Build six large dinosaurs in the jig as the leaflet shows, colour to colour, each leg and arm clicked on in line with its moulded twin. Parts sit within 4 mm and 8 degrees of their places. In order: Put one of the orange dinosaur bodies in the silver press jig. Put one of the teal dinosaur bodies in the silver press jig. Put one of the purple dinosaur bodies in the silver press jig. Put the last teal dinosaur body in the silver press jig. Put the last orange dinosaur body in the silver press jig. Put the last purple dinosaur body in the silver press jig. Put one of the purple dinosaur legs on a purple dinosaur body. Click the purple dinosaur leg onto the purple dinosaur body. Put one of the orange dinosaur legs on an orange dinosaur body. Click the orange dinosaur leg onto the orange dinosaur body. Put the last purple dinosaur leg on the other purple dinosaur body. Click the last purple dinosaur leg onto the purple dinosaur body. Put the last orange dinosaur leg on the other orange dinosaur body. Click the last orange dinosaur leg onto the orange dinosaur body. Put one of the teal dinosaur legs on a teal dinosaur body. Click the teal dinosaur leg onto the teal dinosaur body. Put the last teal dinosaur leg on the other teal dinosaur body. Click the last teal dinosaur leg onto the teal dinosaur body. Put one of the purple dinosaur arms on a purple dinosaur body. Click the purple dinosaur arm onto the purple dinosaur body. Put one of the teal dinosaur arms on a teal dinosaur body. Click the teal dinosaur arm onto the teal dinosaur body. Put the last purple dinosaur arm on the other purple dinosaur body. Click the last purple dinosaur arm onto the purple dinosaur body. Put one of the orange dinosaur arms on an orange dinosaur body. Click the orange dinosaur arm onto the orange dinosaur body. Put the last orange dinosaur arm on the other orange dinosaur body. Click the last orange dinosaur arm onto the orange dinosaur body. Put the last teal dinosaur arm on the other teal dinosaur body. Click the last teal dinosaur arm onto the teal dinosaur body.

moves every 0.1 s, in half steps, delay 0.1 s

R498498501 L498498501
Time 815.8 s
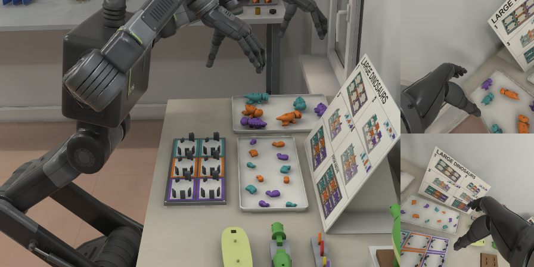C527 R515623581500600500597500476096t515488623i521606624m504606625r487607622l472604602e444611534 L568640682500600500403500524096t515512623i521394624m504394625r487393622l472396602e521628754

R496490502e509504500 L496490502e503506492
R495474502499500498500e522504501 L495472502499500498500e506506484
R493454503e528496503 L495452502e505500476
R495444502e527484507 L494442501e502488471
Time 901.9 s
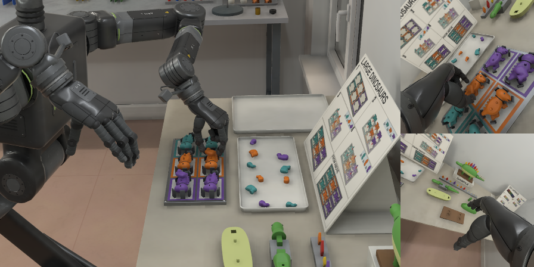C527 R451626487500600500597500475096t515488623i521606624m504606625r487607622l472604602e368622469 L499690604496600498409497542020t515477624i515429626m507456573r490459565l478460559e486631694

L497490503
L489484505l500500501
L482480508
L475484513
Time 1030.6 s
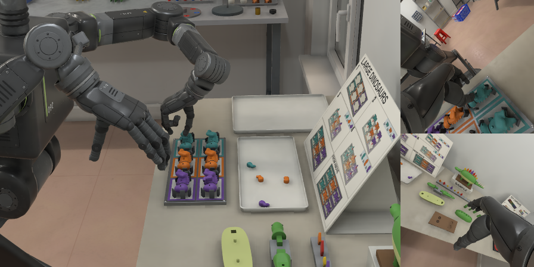C527 R465621473500600500599500488096t515488623i521606624m504606625r487607622l472604602e385617445 L477688627500600502598501480015t515475624i516432625m506457574r490460566l478461559e470627685

L499526503
L499526503
hold
L497512503
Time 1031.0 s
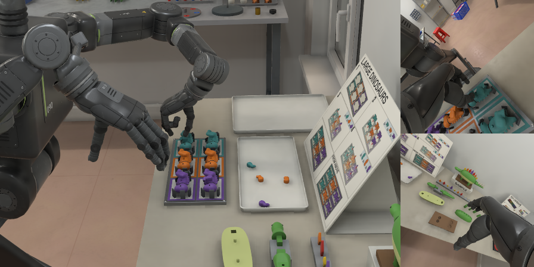C527 R465621473500600500599500488096t515488623i521606624m504606625r487607622l472604602e385617445 L477688626502600501598499480014t515474624i516432625m506457574r490460566l478461559e469628685

L498494505e502492499
L499490503
hold
hold
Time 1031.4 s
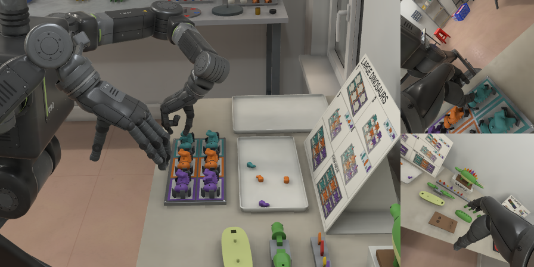C527 R466621473500600500599500488096t515488623i521606624m504606625r487607622l472604602e385617445 L477687627500600501598501480015t515475624i516432625m506457574r490460566l478461559e470627685

hold
L499498503
L504494498500496500500t500505500i500495500
L512486488500484500500t500508500i500491500
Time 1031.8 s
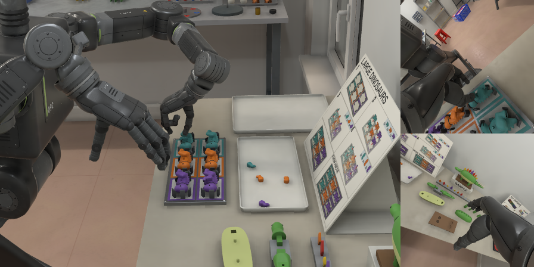C527 R465621473500600500599500488096t515488623i521606624m504606625r487607622l472604602e385617445 L477687626499600501598501481017t515475624i516431625m506457574r490460566l478461559e470627685

L525480467500466500500
L545486440500440500500i499496500
L560494420499420498500e519504469
L569500410499408498500t500501500e520504467
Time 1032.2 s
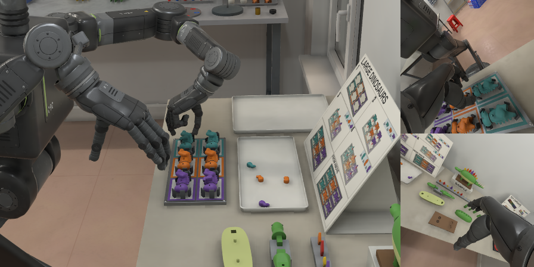C527 R465621473500600500599500488096t515488623i521606624m504606625r487607622l472604602e385617445 L485684616499600501598501518027t515482624i515424625m506457574r490460566l478461559e473627680

L570498407499404498500e517502470
L568498408497406499500e514504474
L568498408497406497500e512502477
L568500408498406496500e513500475
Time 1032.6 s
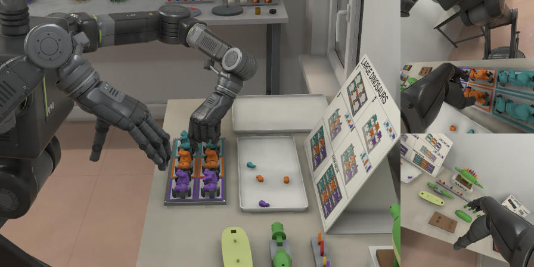C527 R466621473500600500599500488096t515488623i521606624m504606625r487607622l472604602e385617445 L499684596498600501567500574028t515483624i515424625m506457574r490460566l478461559e476627674

L568500408499406498500e514494472
L568498408499406498500e518484463
L570498407498406496500e520474456
L566498409498408496500e523462444
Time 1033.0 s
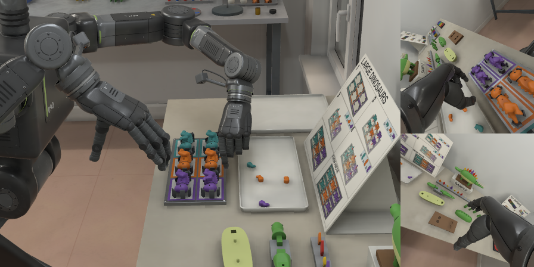C527 R466621473500600500599500488096t515488623i521606624m504606625r487607622l472604602e385617445 L512684580498600501516499599028t515483624i515424625m506457574r490460566l478461559e479626669

L564502409498410496500
L562514415498416496500
L557528422498428496500
L539540445498454496500
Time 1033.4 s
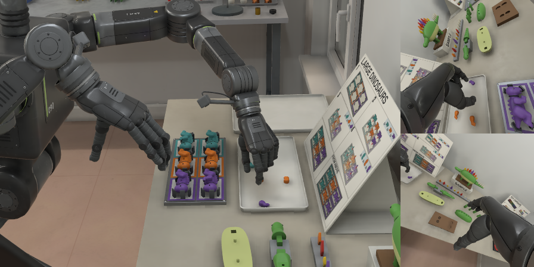C527 R466621473500600500599500488096t515488623i521606624m504606625r487607622l472604602e385617445 L526687560499600500452499588028t515483624i515424625m506457574r490460566l478461559e484618650

L524542470500476496500
L511530491
L502514499499498498500
hold
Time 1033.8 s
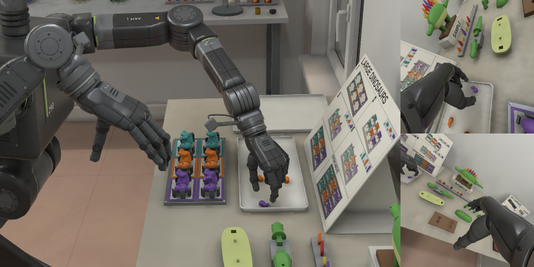C527 R466621473500600500599500488096t515488623i521606624m504606625r487607622l472604602e385617445 L530694556500600500443500582028t515483624i515424625m506457574r490460566l478461559e485621644

hold
hold
hold
L503500488494500496500
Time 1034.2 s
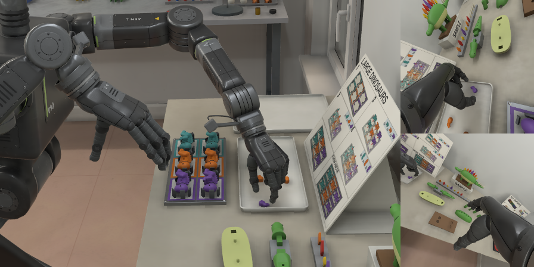C527 R466621473500600500599500488096t515488623i521606624m504606625r487607622l472604602e385617445 L529694556500600500443500582028t515483624i515424625m506457574r490460566l478461559e485621644

L509500472488500492500
L511502460484500490500e501512478
L512504459483500488500e500512476
L506510475
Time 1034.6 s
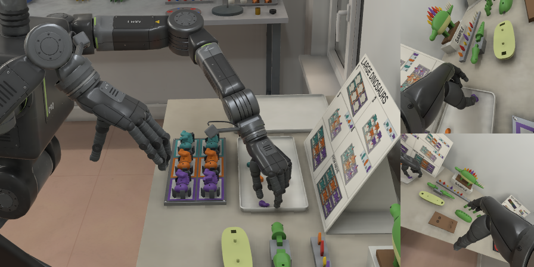C527 R466621473500600500599500488096t515488623i521606624m504606625r487607622l472604602e385617445 L532695549505600492444510582028t515483624i515424625m506457574r490460566l478461559e485623641

L503512492
L501508506
L501502513
L503498516
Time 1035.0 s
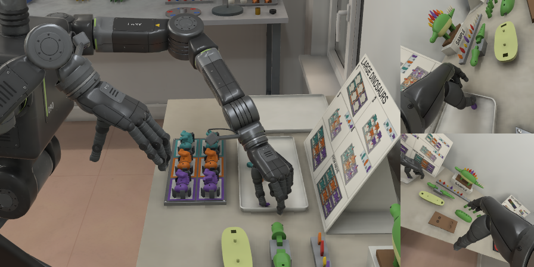C527 R466621473500600500599500488096t515488623i521606624m504606625r487607622l472604602e385616445 L533697547508599489444513582028t515483624i515424625m506457574r490460566l478461559e485625640

L503498516
L502498514
L501496513
L501492508
